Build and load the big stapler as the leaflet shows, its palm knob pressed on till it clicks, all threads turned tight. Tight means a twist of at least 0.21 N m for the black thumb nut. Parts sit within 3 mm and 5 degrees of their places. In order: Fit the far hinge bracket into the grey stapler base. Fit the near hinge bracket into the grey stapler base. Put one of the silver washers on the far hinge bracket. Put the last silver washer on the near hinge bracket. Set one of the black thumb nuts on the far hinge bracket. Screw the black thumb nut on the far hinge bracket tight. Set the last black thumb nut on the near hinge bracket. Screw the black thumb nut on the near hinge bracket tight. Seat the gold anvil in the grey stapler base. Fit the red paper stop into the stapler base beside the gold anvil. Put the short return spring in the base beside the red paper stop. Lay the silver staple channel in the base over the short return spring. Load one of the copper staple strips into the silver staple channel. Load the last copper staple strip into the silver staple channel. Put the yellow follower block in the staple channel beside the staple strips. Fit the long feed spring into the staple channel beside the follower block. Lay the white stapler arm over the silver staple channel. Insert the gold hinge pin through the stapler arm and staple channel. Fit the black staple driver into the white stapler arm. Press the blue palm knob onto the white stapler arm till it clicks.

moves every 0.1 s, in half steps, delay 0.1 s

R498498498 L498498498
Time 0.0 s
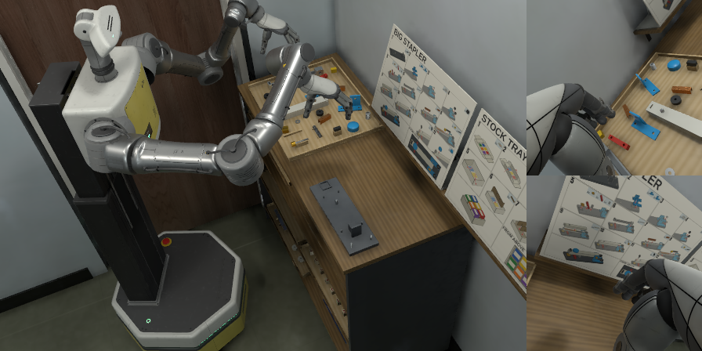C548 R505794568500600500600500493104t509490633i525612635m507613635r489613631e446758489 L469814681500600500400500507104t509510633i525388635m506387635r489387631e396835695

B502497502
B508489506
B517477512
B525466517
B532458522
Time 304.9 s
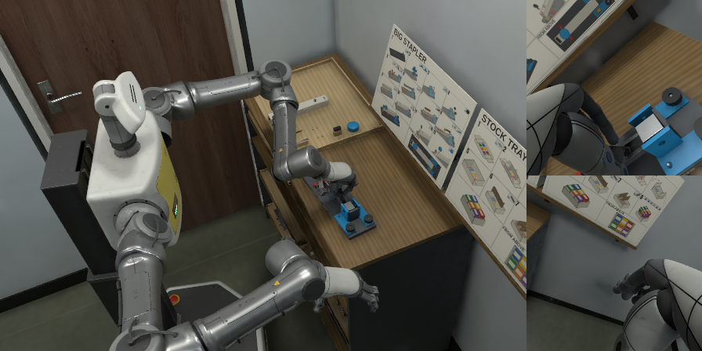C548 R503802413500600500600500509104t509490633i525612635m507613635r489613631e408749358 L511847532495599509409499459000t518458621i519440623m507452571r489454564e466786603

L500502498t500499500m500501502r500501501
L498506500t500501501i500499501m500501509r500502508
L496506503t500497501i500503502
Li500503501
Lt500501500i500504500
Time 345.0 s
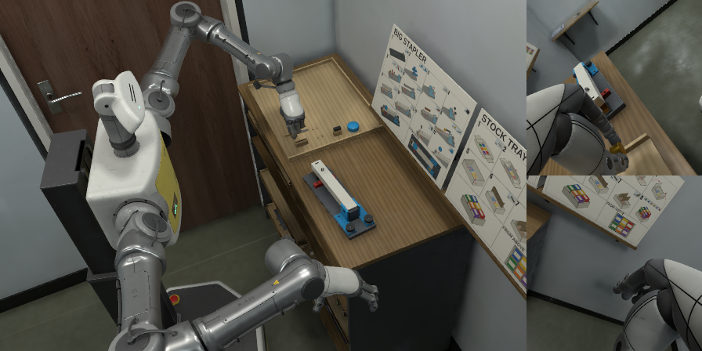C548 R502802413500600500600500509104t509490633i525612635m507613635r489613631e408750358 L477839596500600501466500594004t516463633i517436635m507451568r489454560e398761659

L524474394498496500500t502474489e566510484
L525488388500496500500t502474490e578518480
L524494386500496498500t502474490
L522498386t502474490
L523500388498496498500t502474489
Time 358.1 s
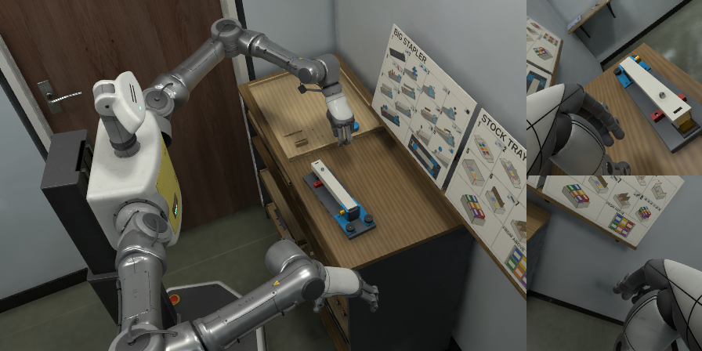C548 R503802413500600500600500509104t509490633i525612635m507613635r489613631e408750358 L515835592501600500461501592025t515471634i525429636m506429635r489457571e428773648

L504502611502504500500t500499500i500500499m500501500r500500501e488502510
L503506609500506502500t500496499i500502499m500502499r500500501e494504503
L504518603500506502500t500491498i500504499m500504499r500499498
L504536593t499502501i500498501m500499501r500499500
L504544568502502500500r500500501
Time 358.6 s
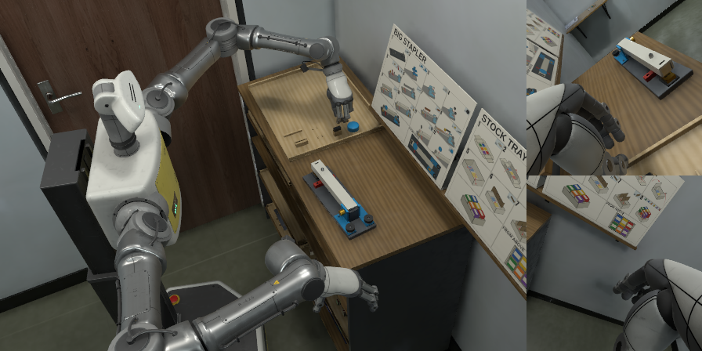C548 R503802413500600500600500509104t509490633i525612635m507613635r489613631e408749358 L516839615500600499465501594013t517462632i525434634m506433634r489456570e425775650

L501546540502502500500
L499532516
L497516505
hold
L498498498
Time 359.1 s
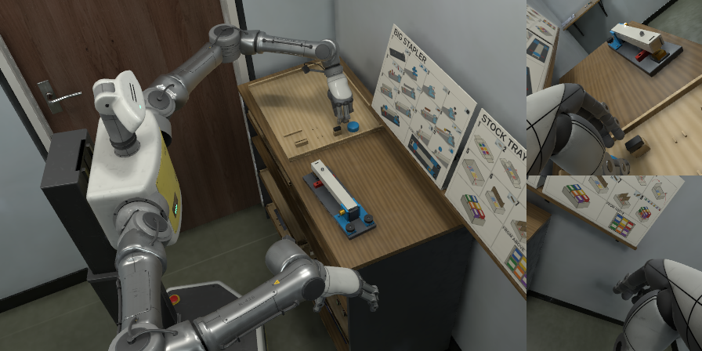C548 R503802413500600500600500509104t509490633i525612635m507613635r489613631e408749358 L516847621500600500466500594023t515469634i525429635m506430635r489456571e426779649

hold
hold
hold
L500498498
hold
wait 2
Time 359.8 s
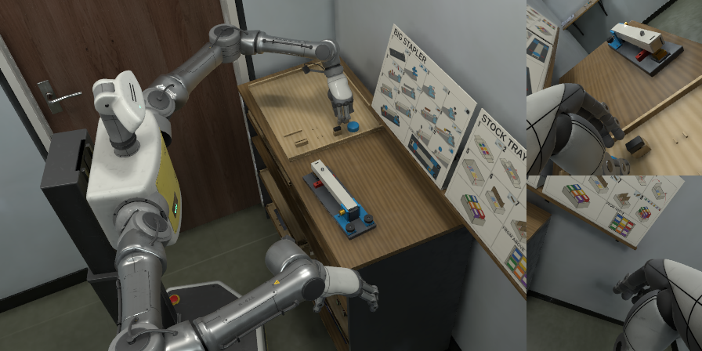C548 R503802413500600500600500509104t509490633i525612635m507613635r489613631e408749358 L517847621500600500465500594023t515469634i525429635m506430635r489456571e426779649

L492502489
L486510478
L484522477
L487530482500502500500
L492530489
L497524496
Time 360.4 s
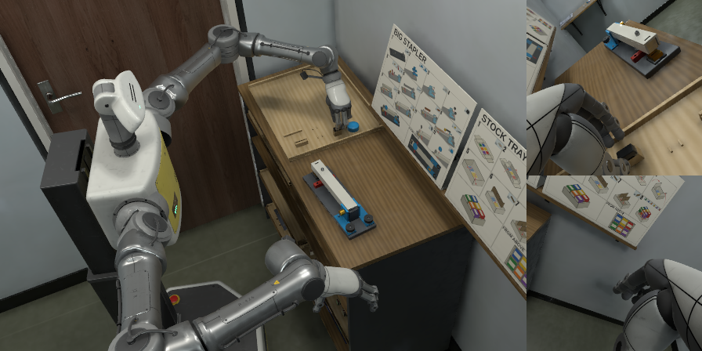C548 R503802413500600500600500509104t509490633i525612635m507613635r489613631e408749358 L514852616500600500466500594023t515469634i525429635m506430635r489456571e425781650

L498512500
hold
L498498498
hold
Lt500498500i500502500m500502500
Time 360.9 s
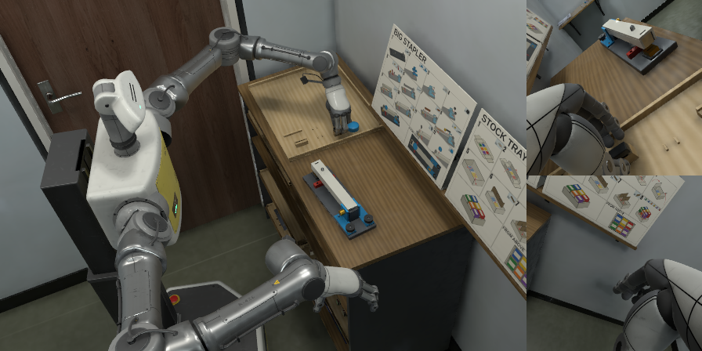C548 R503802413500600500600500509104t509490633i525612635m507613635r489613631e408749358 L514854616500600500466500594023t515469634i525429635m506430635r489456571e425782650

Lt501494500i500505500m500505500
Lm500505500
Lt501495500i500505500m500505500
Lt501496500i500505500m500505500
Lt501496500i500505500m500505500
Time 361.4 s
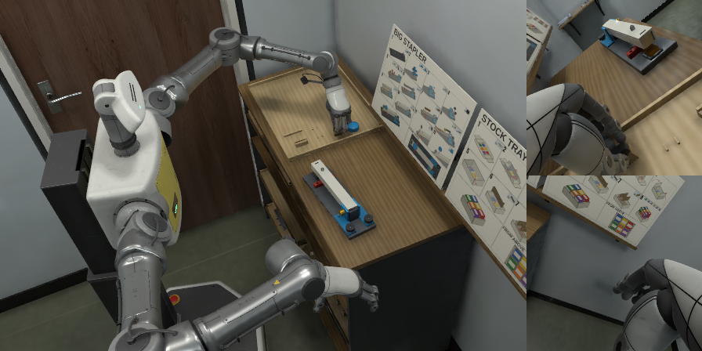C548 R503802413500600500600500509104t509490633i525612635m507613635r489613631e408749358 L514854616500600500466500594010t516463635i525437636m506437636r489456571e425782650

Lt500501500i500506500m500501500
Lt500495498i500502499m500502498
Lt501488496i499504498m500505497r500500497
Lt502481494i499506497m500508496
Lt502482494i499508497r500500497
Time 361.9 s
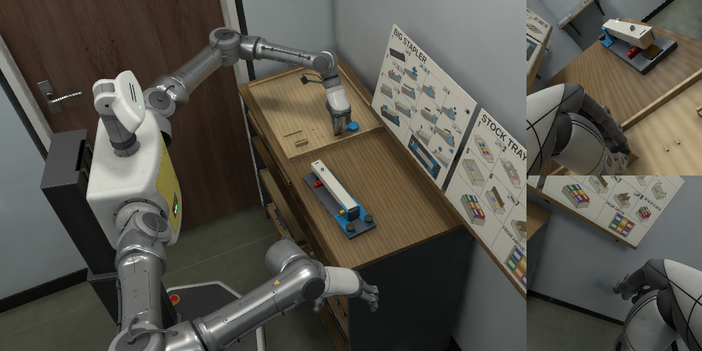C548 R503802413500600500600500509104t509490633i525612635m507613635r489613631e408749358 L514854616500600500466500594007t517462634i525438635m507438635r489456569e425782650

Lt502483494m499508496r500500497
Lt501484494i498508497r500500497
Lt502484494r500500497
Lt502484495r500499497
L498494500t501484495m500508497r500499497
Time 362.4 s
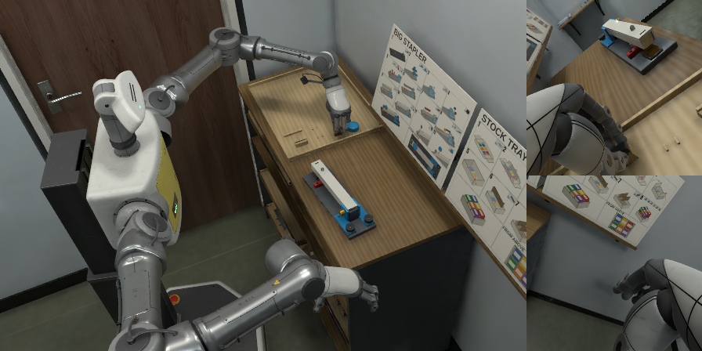C548 R503802413500600500600500509104t509490633i525612635m507613635r489613631e408749358 L514854616500600500466500594007t517461634i525438635m506438635r489456564e425782650

L498476500t501484495r500499497
L498450498t501484494e498472502
L492422487500498500500t501484494r500499498e491456508
L485406472500496500500t501484494e487450508
L474414446500494500500t501484494r500499499
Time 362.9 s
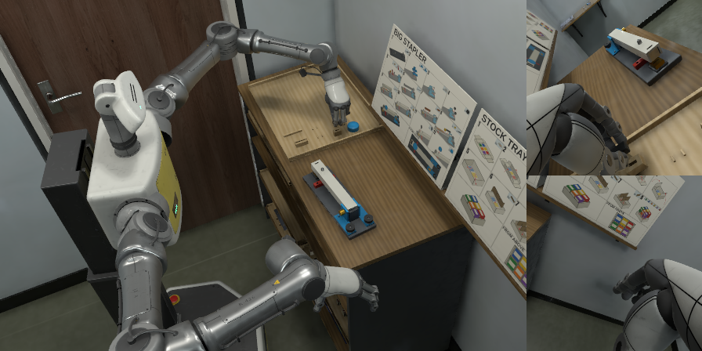C548 R503802413500600500600500509104t509490633i525612635m507613635r489613631e408750358 L512838612500600500464500593007t517461634i525438635m507438635r489454561e422774651

L465432421500494500500t501484495
L456460402498494500500t501484495
L455480394498494500500t501484495
L452494393498494500500t501483494
L452498393498494500500t501484494e506492497
